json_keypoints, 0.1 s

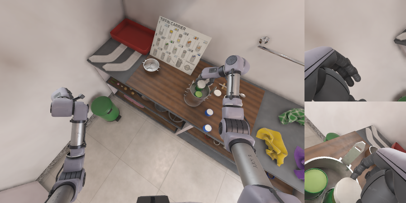R 595 -341 188, 1 2 -100, 34 94 2, 33, tips 15 13 124, 23 78 126, 5 44 64, -12 42 58, -27 39 52. L 499 460 235, 19 17 -97, -71 -65 -26, 32, tips 15 -23 124, 23 -71 125, 5 -71 125, -13 -71 121, -33 -71 109. Base. Camera 216 -2 856, 36 -1 -93, -3 -100 0
{"right": {"points": [594.6, -342.8, 308.1, 586.3, -365.8, 187.6, 604.6, -315.7, 188.6], "thumb": [14.6, 12.5, 124.1], "index": [23.3, 77.9, 125.6], "middle": [5.0, 43.9, 64.4], "ring": [-11.6, 41.6, 57.5], "little": [-27.4, 38.5, 52.5]}, "left": {"points": [476.1, 439.6, 350.8, 480.1, 443.1, 228.1, 517.3, 477.4, 241.4], "thumb": [15.1, -23.2, 123.8], "index": [22.6, -70.5, 125.1], "middle": [5.0, -70.7, 124.9], "ring": [-12.9, -70.6, 121.5], "little": [-33.2, -71.3, 109.3]}, "base": [0.0, 0.0, 0.000]}

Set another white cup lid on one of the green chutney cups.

{"right": {"points": [593.4, -344.9, 296.8, 587.3, -360.9, 176.5, 601.1, -324.9, 177.2], "thumb": [15.4, 19.7, 123.4], "index": [22.3, 70.2, 124.7], "middle": [5.0, 44.0, 65.1], "ring": [-11.5, 41.2, 57.7], "little": [-27.1, 38.1, 53.0]}, "left": {"points": [476.1, 439.5, 350.8, 480.1, 443.2, 228.1, 517.2, 477.3, 241.4], "thumb": [15.2, -23.3, 123.7], "index": [22.8, -70.8, 124.9], "middle": [5.0, -70.0, 124.9], "ring": [-12.8, -70.6, 121.4], "little": [-32.9, -72.1, 109.3]}, "base": [-0.1, 0.0, 0.000]}
